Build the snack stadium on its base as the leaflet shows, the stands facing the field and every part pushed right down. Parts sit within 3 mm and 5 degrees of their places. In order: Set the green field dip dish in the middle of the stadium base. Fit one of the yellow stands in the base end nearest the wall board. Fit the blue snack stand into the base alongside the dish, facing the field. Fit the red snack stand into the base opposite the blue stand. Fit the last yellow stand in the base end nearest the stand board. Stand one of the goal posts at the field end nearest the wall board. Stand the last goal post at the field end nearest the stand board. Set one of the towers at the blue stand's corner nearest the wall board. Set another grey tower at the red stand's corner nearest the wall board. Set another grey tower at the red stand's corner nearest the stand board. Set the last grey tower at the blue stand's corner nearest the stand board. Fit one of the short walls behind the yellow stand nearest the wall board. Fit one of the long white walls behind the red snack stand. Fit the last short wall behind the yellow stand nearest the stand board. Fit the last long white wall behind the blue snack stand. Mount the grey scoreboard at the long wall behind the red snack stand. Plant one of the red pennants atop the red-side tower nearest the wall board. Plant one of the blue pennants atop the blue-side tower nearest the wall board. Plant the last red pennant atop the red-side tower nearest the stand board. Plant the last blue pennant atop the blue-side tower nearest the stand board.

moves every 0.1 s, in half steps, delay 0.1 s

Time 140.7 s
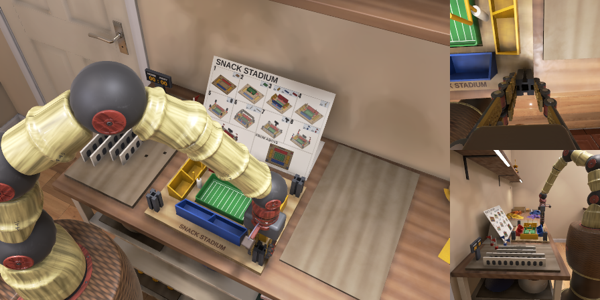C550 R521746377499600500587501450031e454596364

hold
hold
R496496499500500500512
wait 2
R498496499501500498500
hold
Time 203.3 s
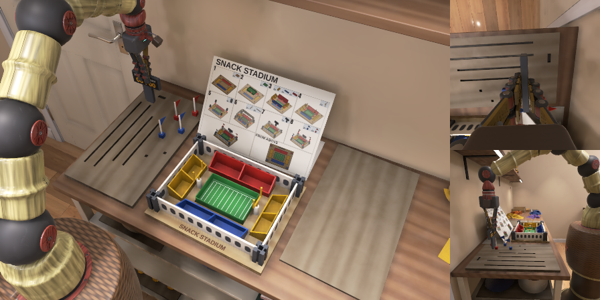C550 R428715518500600501547499588011e408598421

R522462381
R535466385
R554470393
R570474402
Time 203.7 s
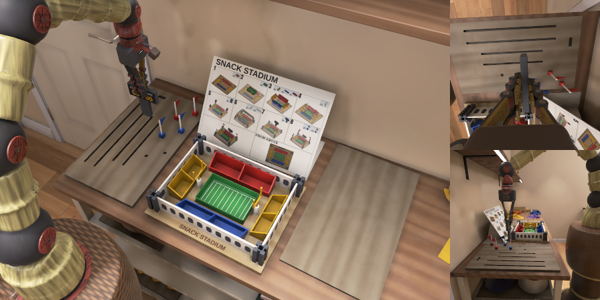C550 R433708494499600501547500588011e409586402

R586478418498502499500
R599482430
R608486441
R613490451
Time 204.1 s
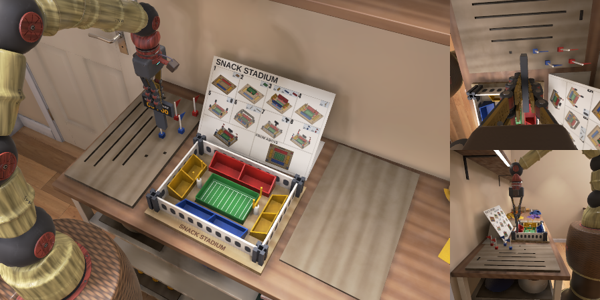C550 R452704477499600501548500588011e414582393

R617494461
R619498467
R620502472
R621506472499502498500
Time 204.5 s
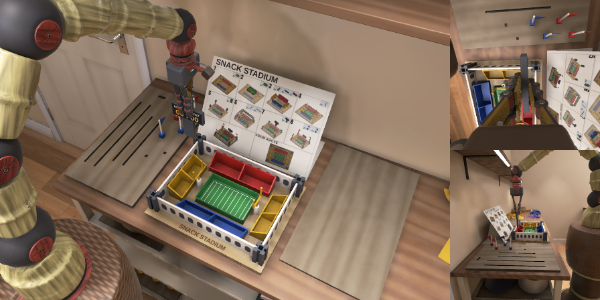C550 R473703469499600500548500588011e421584392

R621512474
R618518476
R611524478
R600530481
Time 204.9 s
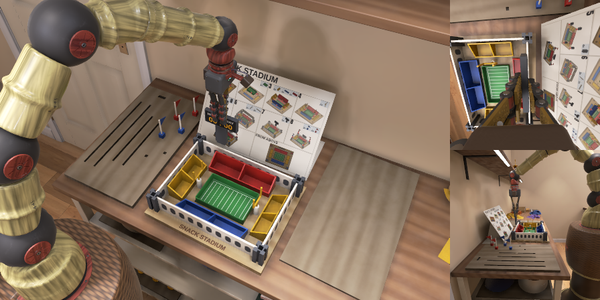C550 R498707464498600500549501587011e434589395

R576538484
R554544487
R530548490
R514552496
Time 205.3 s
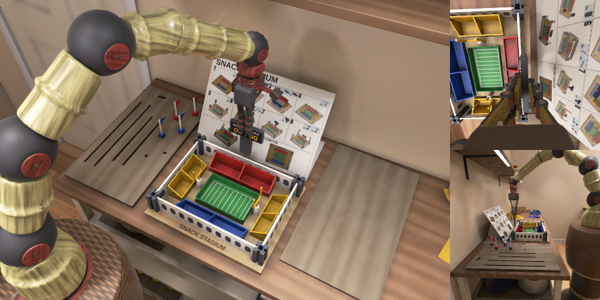C550 R515715460499600500549501587011e445596398

R502550499
R498544499
R498532499
R498518499
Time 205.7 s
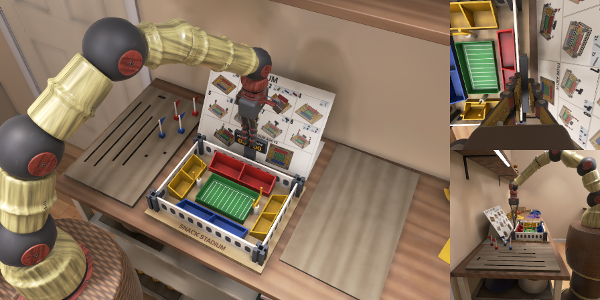C550 R517727459499600499549501587011e449602401

R498504499
hold
hold
hold
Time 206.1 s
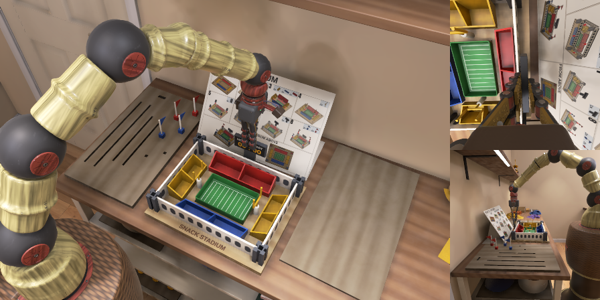C550 R517729459499600500549501587011e450602401

hold
hold
R496496499
R496496501
R495496503
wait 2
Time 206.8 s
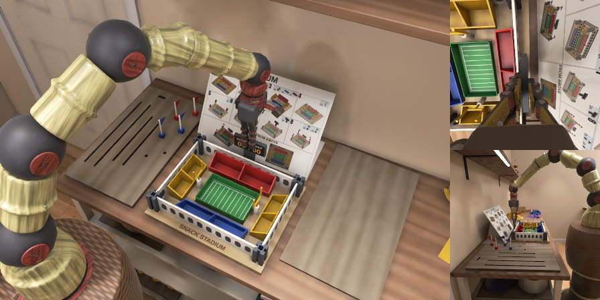C550 R517729460499600500549501587011e450603401

hold
R499498498
R499500498
R499504498500502500500
R499506498
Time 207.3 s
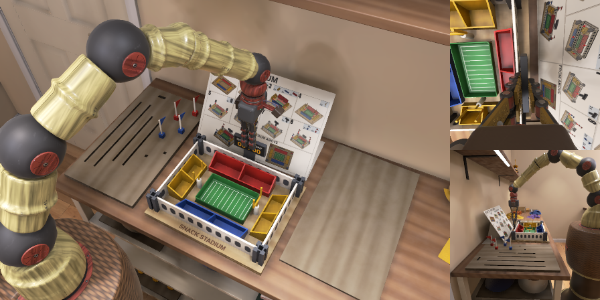C550 R517730460499600500549501587011e450603401

R499508498
R498508499
R496508499
R496506499
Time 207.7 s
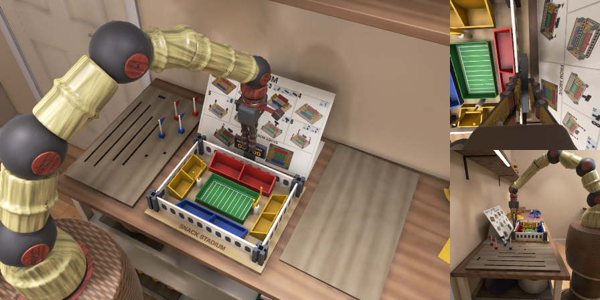C550 R517732460499600500550501587011e451604402

R498506499
R498508499
R497508497
hold
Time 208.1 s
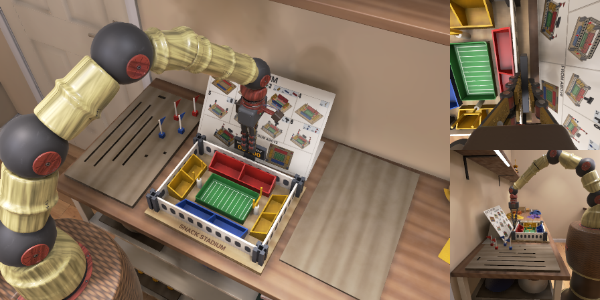C550 R517733460500600499550501587011e451605402

hold
R498498499
hold
hold
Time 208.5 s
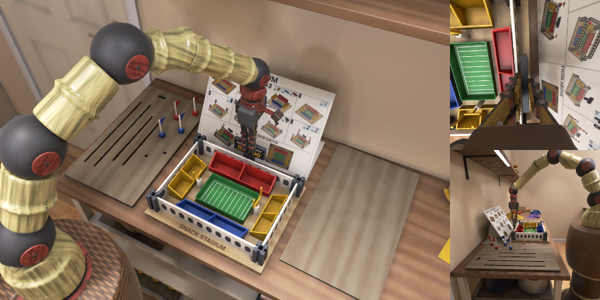C550 R517733460500600499550501587011e451605403

hold
hold
R499498498
R499498498500500500512
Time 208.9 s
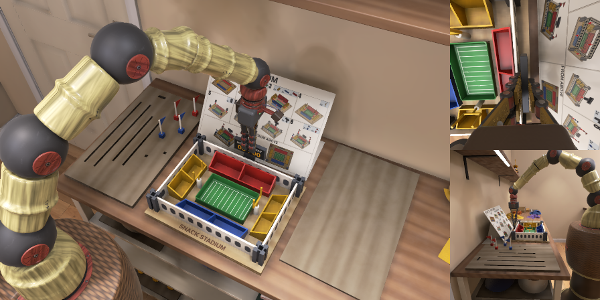C550 R517733460500600499550501587011e451605402

hold
hold
hold
hold
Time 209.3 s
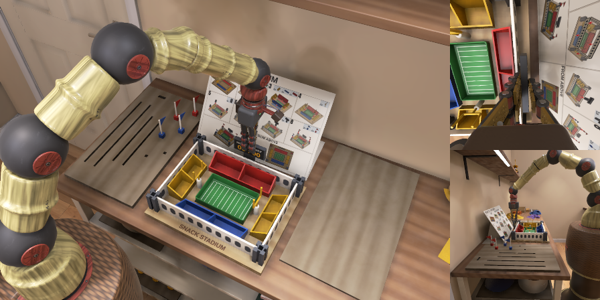C550 R517734460499600499550501587020e451605402

hold
R496488499
R496474499
R496460499
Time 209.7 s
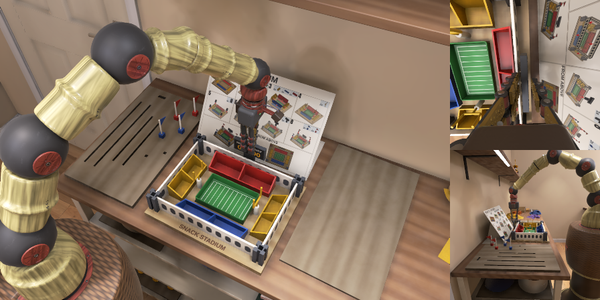C550 R517732460499600499550501587023e450604402

R494454498500502500500
R483456501500508500510
R469460507500514500500
R448468511500524500500
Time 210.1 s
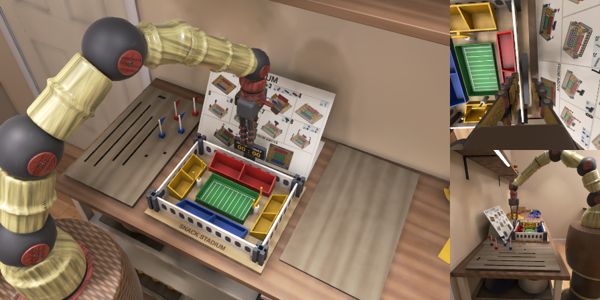C550 R515725460500600500552501585023e448600400

R430474518500536500500
R414480528500544500500
R406484540500550500500
R405490550500552500500
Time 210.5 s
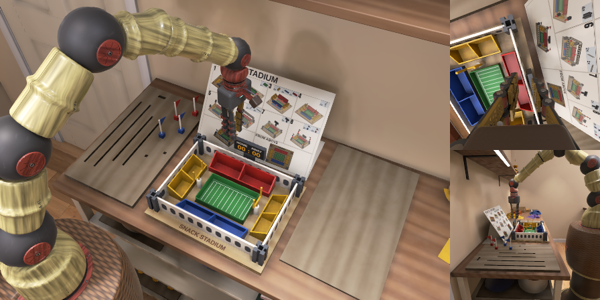C550 R499719465500600500575500567033e436594400

R409496558499554502500
R419498567501554502500
R427502576501554502500
R436506585502554501500
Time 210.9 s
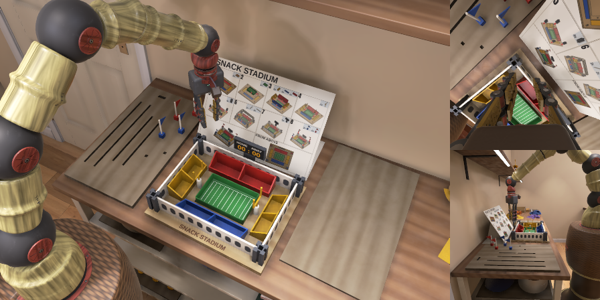C550 R481719480500600499595500532033e429594407

R447510590502554501500
R460512596501554502500
R471516600501554502500
R481520597502552501500
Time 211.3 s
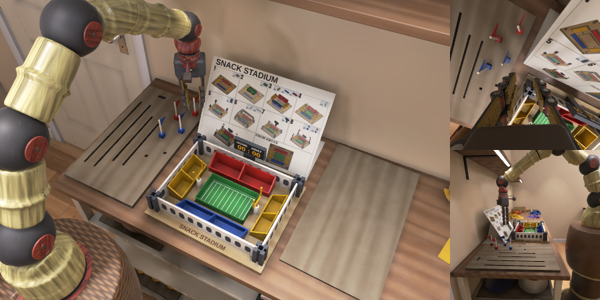C550 R470722501500600499600500492033e428603420

R489524589502548501500
R494524574502540501500
R500524554502530501500
R502520534504518499500
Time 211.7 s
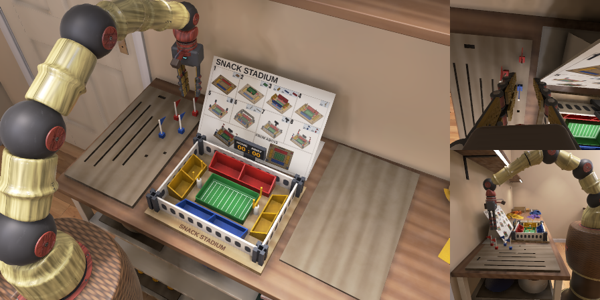C550 R468727518500600498593500462033e429613430

R502518515504510499500
R501510502
hold
hold
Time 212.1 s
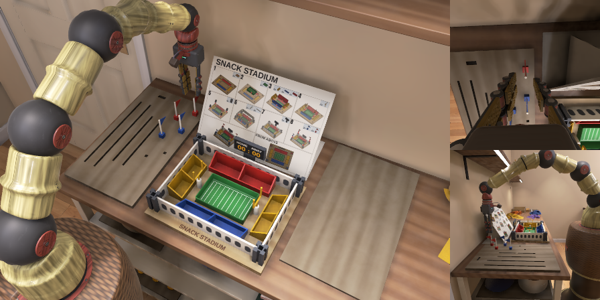C550 R468731523500600500588500453033e429618434

hold
hold
R501498496
R504498495
hold
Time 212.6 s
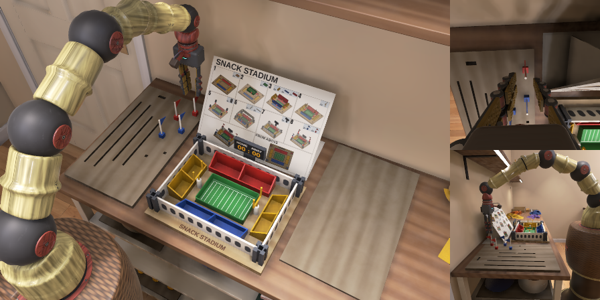C550 R469731523500600500589500453033e430618434

hold
hold
R501502496
R501510496
R501532496
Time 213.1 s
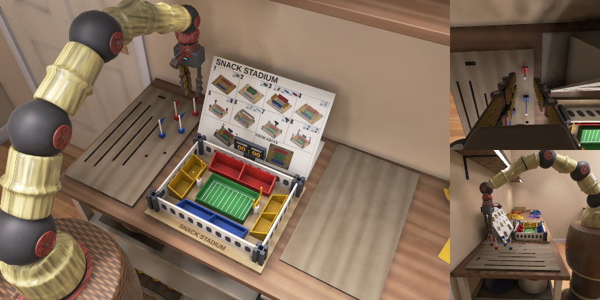C550 R469732523500600500589500454033e430618434

R501552498
R501570498
R501574498500500500500
R499572496
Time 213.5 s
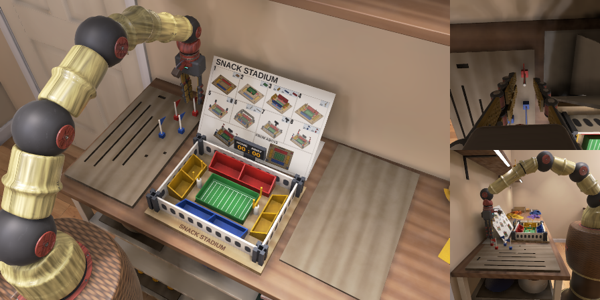C550 R469743523500600500589500453033e431623437

R499560496
R501536496
R501516496
R501502498
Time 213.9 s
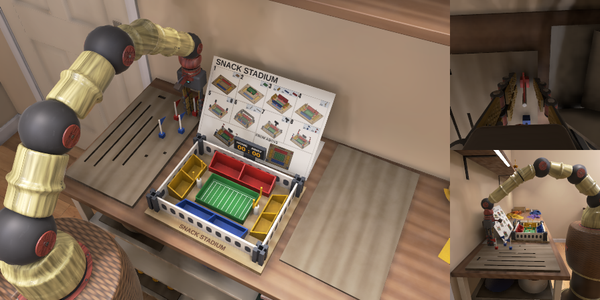C550 R469757523500600499589500453033e432631440

hold
hold
R501496498500500500467
hold
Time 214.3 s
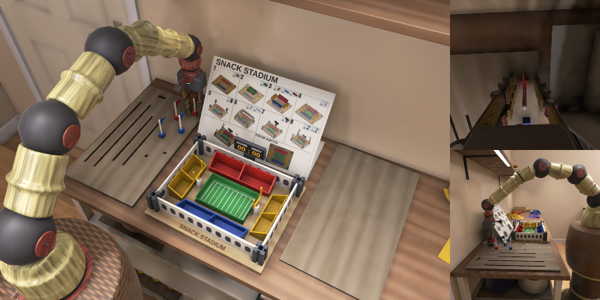C550 R469757523500600499589500453033e432631441

hold
hold
hold
hold
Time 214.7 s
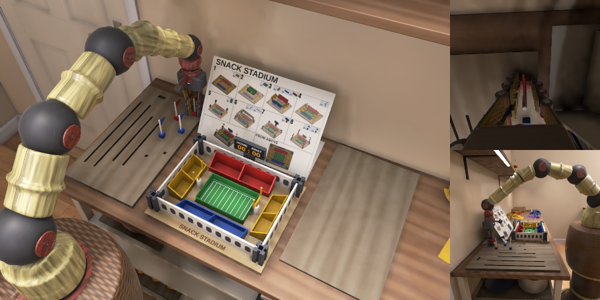C550 R469757523500600499589500453018e432631441

hold
hold
hold
hold
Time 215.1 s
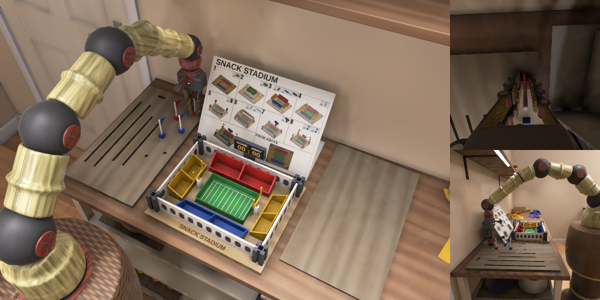C550 R469757523500600499589500453017e433631441

R501472496
R501446496
R502420494500502500500
R499412489500506500500
